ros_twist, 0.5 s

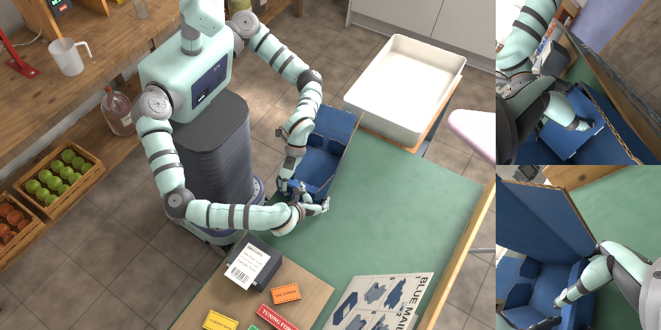R 602 -103 77, -43 85 -30, 82 24 -52, 81, tips 13 -11 103, 18 89 104, 4 90 105. L 512 -109 49, 14 3 -99, -16 99 1, 46, tips 13 -10 105, 18 -68 106, 4 -69 106. Base. Camera 884 -719 1175, -38 43 -82, 80 59 -6

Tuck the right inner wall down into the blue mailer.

right_twist: {linear: {x: 0.000, y: 0.000, z: 0.000}, angular: {x: 0.00, y: 0.00, z: 0.00}}
right_gripper: {position: 0.081}
right_thumb: {thumb_x: 0.000, thumb_y: 0.000, thumb_z: 0.000}
right_index: {index_x: 0.000, index_y: 0.000, index_z: 0.000}
right_middle: {middle_x: 0.000, middle_y: 0.000, middle_z: 0.000}
left_twist: {linear: {x: 0.001, y: -0.012, z: -0.031}, angular: {x: 0.00, y: 0.00, z: 0.00}}
left_gripper: {position: 0.031}
left_thumb: {thumb_x: 0.002, thumb_y: -0.018, thumb_z: -0.001}
left_index: {index_x: 0.000, index_y: 0.008, index_z: -0.001}
left_middle: {middle_x: 0.000, middle_y: 0.009, middle_z: -0.001}
cmd_vel: {linear: {x: 0.000, y: 0.000}, angular: {z: 0.000}}
